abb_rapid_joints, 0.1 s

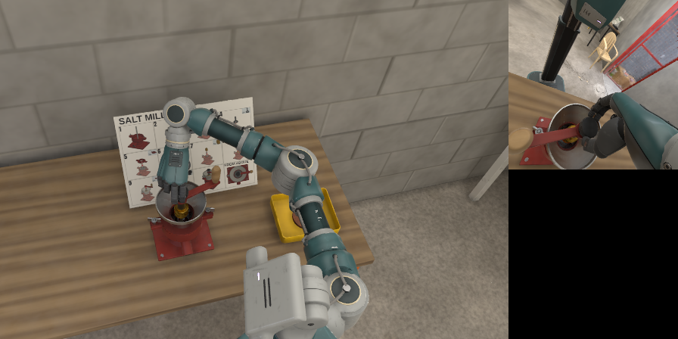R joints 88 28 -80 59 121 -106 -101, 569 -104 1007, 0 2 -100, -76 65 1, 37, tips 15 20 124, 23 72 125, 6 71 125, -10 40 66, -21 39 59. Torso joints 670. Base. Camera -87 302 2153, 42 -43 -80, -61 -78 10
MoveAbsJ [88.5,28.1,-80.0,59.1,121.2,-106.2,-101.2], vmax, fine, tool0;
g_MoveTo 36.7;
Set_thumb [15.1,19.9,124.2];
Set_index [23.5,72.1,125.2];
Set_middle [6.3,71.2,125.3];
Set_ring [-9.7,40.1,66.0];
Set_little [-21.4,39.4,59.4];
Set_torso [670.0];
Set_base [0.0,0.0,0.0];

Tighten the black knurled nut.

MoveAbsJ [88.8,27.2,-80.5,58.1,120.7,-107.5,-102.2], vmax, fine, tool0;
g_MoveTo 33.4;
Set_thumb [15.1,18.8,124.2];
Set_index [23.5,68.0,125.2];
Set_middle [6.3,66.1,125.3];
Set_ring [-9.7,40.9,65.4];
Set_little [-20.9,39.2,59.5];
Set_base [-0.1,0.0,0.0];
